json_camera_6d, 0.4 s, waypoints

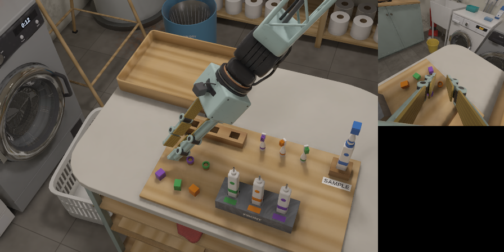R -37 53 1109, -57 64 51, -28 -74 61, 35. Camera 1839, -8 -62 -78
{"arm": {"position": [-0.037, 0.053, 1.109], "rotation": [-0.773, -0.202, -0.602, -0.283, -0.739, 0.611], "gripper": 0.035}}

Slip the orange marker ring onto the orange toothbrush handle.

{"arm": {"position": [-0.036, 0.062, 1.121], "rotation": [-0.774, -0.207, -0.599, -0.282, -0.734, 0.618], "gripper": 0.035}}
